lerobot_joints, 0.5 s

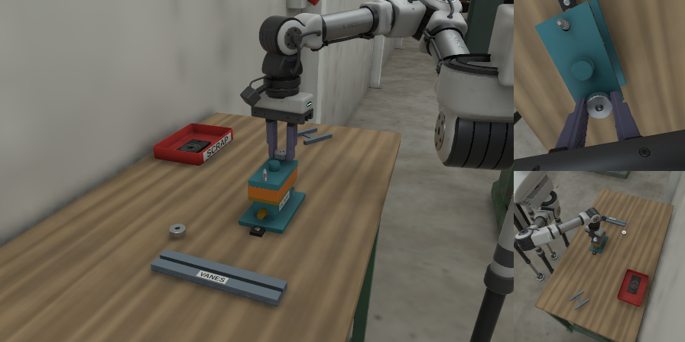R joints 80 110 -76 132 -66 86 152, 571 -54 991, 0 0 -100, 99 -16 0, 29. Torso joints 611. Base. Camera 321 667 1316, 35 -83 -43, -92 -38 -2
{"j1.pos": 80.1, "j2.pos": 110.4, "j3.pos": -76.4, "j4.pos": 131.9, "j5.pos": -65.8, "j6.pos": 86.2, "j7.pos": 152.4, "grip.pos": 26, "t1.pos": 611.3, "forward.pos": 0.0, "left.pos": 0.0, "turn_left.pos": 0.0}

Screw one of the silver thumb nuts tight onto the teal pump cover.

{"j1.pos": 80.1, "j2.pos": 110.3, "j3.pos": -76.5, "j4.pos": 132.0, "j5.pos": -66.0, "j6.pos": 86.1, "j7.pos": 152.4, "grip.pos": 36, "t1.pos": 611.2, "forward.pos": 0.0, "left.pos": 0.0, "turn_left.pos": 0.0}
